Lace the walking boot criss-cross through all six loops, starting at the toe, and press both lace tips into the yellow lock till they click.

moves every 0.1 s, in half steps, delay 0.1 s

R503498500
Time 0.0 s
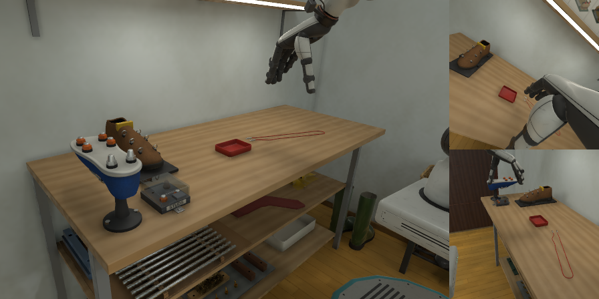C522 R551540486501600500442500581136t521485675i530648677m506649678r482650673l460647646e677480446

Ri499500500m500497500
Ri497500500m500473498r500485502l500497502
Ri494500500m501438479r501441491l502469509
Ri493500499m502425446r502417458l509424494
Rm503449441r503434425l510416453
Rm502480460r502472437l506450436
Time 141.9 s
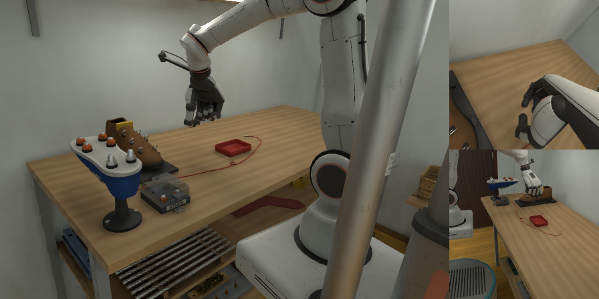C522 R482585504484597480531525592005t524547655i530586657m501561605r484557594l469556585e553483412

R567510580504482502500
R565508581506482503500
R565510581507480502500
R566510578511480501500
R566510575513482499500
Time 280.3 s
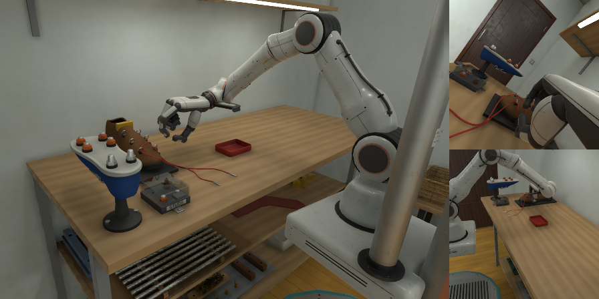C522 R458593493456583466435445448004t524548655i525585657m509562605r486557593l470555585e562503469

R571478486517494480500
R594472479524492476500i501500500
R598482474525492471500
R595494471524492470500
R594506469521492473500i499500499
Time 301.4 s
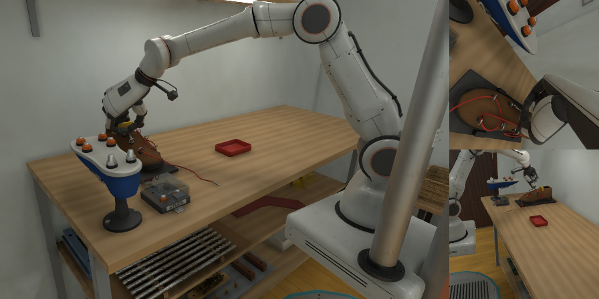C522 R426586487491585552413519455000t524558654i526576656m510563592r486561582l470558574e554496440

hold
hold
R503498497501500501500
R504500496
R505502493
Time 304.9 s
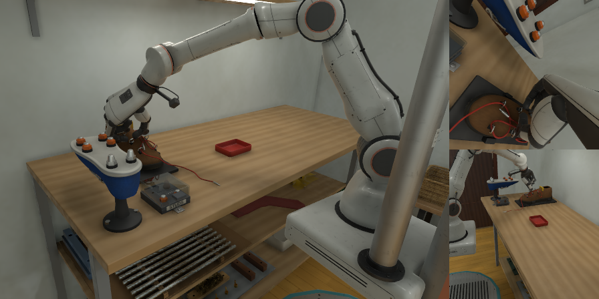C522 R429590483493586551412519457002t524550654i525584656m509562605r486557593l470555584e555494438

hold
hold
hold
hold
hold
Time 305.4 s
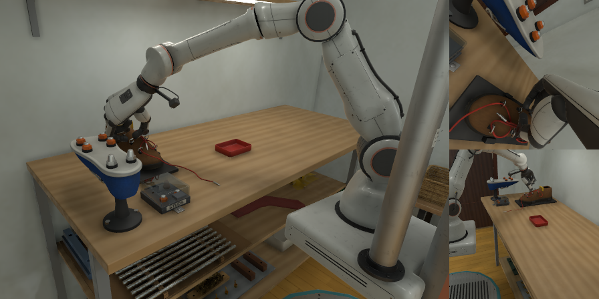C522 R429590483493586551412519457002t524550654i525584656m509562605r486557593l470555584e555494438

hold
hold
hold
hold
hold
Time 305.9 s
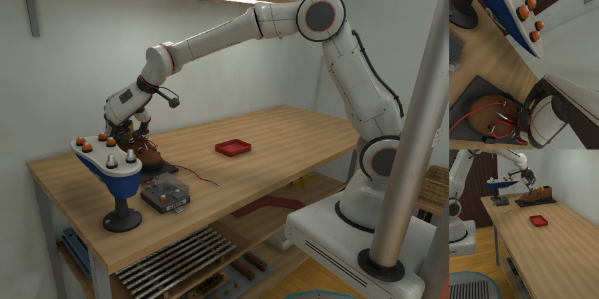C522 R429590483493586551412519457002t524550654i525584656m509562605r486557593l470555584e555494438

hold
hold
hold
hold
hold
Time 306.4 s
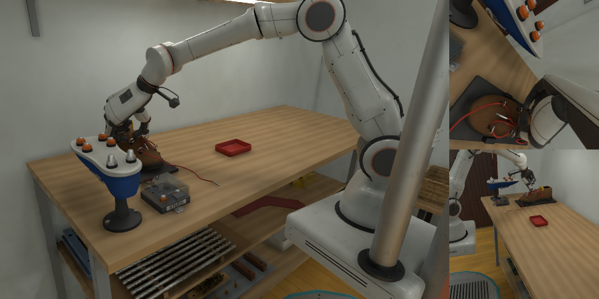C522 R429590483493586551412519457002t524550654i525584656m509562605r486557593l470555584e555494438

hold
hold
hold
hold
hold
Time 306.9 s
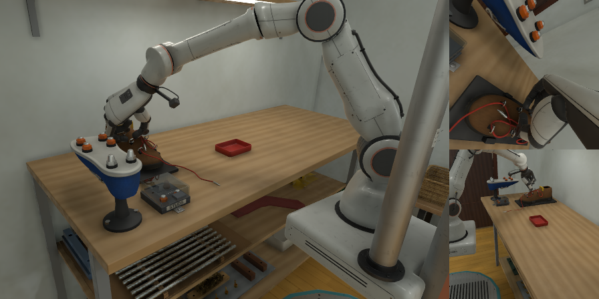C522 R429590483493586551412519457002t524550654i525584656m509562605r486557593l470555584e555494438

hold
hold
hold
hold
hold
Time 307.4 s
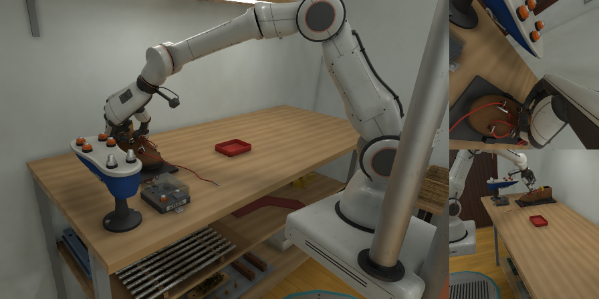C522 R429590483493586551412519457002t524550654i525584656m509562605r486557593l470555584e555494438

hold
hold
hold
hold
hold
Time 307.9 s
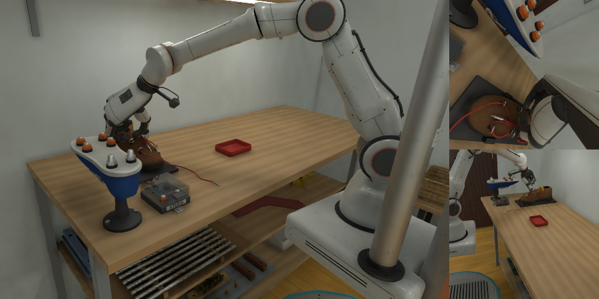C522 R429590483493586551412519457002t524550654i525584656m509562605r486557593l470555584e555494438

hold
hold
hold
hold
hold
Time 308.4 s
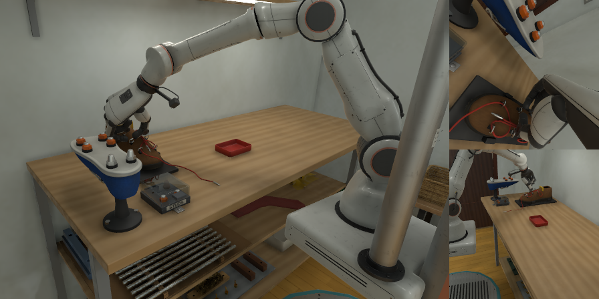C522 R429590483493586551412519457002t524550654i525584656m509562605r486557593l470555584e555494438

hold
hold
hold
hold
hold
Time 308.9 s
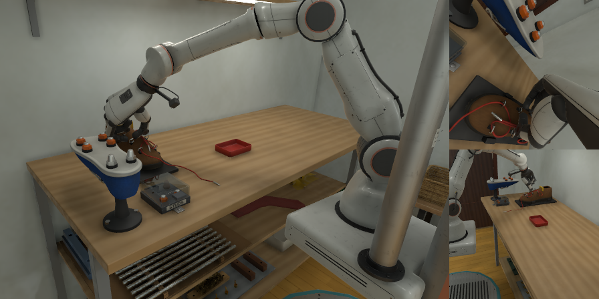C522 R429590483493586551412519457002t524550654i525584656m509562605r486557593l470555584e555494438

hold
hold
hold
hold
hold
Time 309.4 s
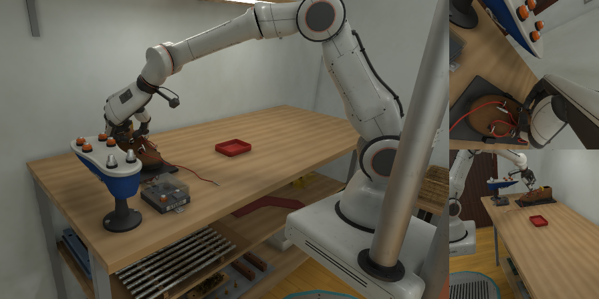C522 R429590483493586551412519457002t524550654i525584656m509562605r486557593l470555584e555494438

hold
hold
hold
hold
hold
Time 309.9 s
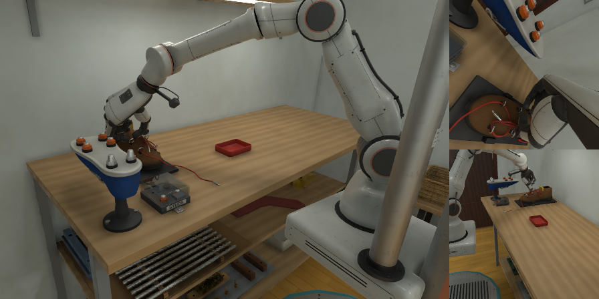C522 R429590483493586551412519457002t524550654i525584656m509562605r486557593l470555584e555494438

hold
hold
hold
hold
hold
